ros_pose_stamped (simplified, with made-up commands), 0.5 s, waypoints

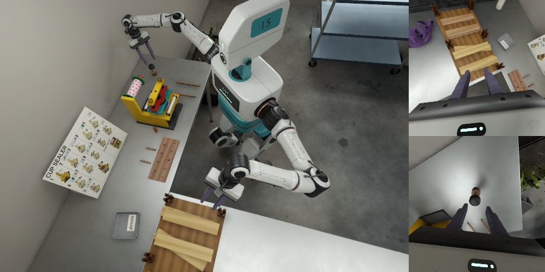R 309 -652 125, -7 33 -94, -98 -21 0, 55. L 483 378 307, 50 0 -87, 43 -87 25, 41. Base. Camera 520 560 1209, -17 -43 -89, -85 53 -9
right_pose: {position: {x: 0.3091, y: -0.6518, z: 0.1253}, orientation: {x: -0.765, y: 0.621, z: 0.134, w: 0.109}}
right_gripper: {position: 0.0550}
left_pose: {position: {x: 0.4834, y: 0.3782, z: 0.3067}, orientation: {x: 0.933, y: 0.250, z: 0.249, w: 0.067}}
left_gripper: {position: 0.0413}
base: {forward: 0.0000, left: 0.0000, turn_left: 0.000}

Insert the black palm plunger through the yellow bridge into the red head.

right_pose: {position: {x: 0.3154, y: -0.6484, z: 0.1014}, orientation: {x: -0.767, y: 0.617, z: 0.135, w: 0.109}}
left_pose: {position: {x: 0.4834, y: 0.3783, z: 0.3066}, orientation: {x: 0.933, y: 0.250, z: 0.249, w: 0.067}}
base: {forward: 0.0001, left: -0.0001, turn_left: 0.000}
